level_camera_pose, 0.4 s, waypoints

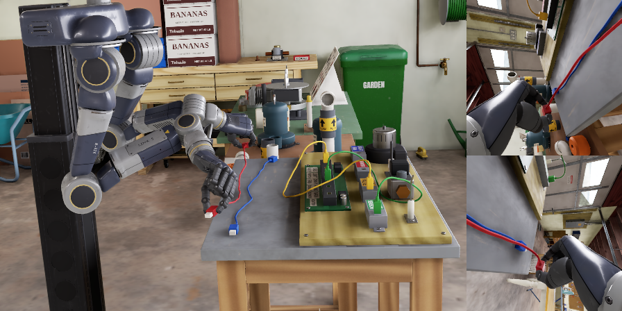R -70 489 1475, -24 72 -66, 88 -12 -45, 7, tips 15 30 124, 15 61 126, 7 44 64, -10 41 57, -22 41 52. L 10 488 2085, 15 71 68, -99 13 8, 7, tips 15 -32 124, 15 -63 125, 6 -45 62, -10 -43 56, -22 -42 51. Base. Camera 556, -1 24 97, 100 5 0
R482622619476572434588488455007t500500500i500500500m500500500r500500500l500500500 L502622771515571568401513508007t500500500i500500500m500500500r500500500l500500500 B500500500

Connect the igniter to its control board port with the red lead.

R487611622482583447577478441000t500508498i501492498m500501500r499502498l500501499 L509611769513582555403523489000t500493499i501507498
